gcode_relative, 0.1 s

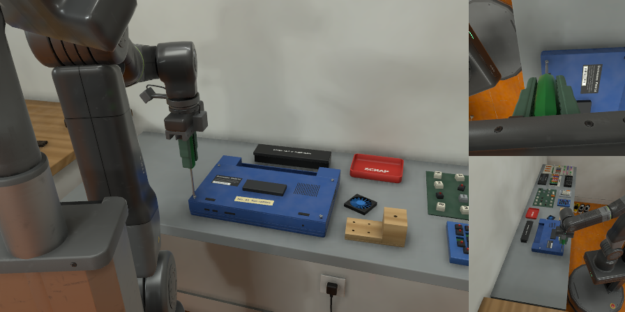R 386 -64 969, 0 0 -100, 96 -29 0, 24. Base. Camera -486 -192 1438, 88 3 -47, 0 -100 -5

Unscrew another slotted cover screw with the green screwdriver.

G91 G1 X-0.3 Y-0.2 Z1.7 A-0.1 B0.0 C-5.2 S0.0
